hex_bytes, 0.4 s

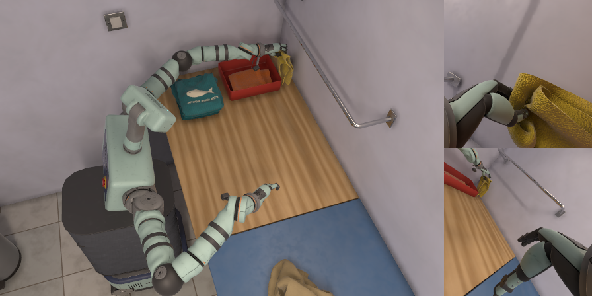R 147 1222 649, 26 94 23, 70 -34 63, 81, tips 12 -10 103, 18 89 104, 3 89 106. L 279 1262 1431, 59 71 39, -76 65 -3, 9, tips 14 -32 103, 18 -53 105, 3 -54 106. Base. Camera 2265, 0 82 57, 100 0 0

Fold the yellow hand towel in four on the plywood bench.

8008008008008008000008008008008008008008008008007D890F7567247EF839FFF800800800800800800800800800800800800
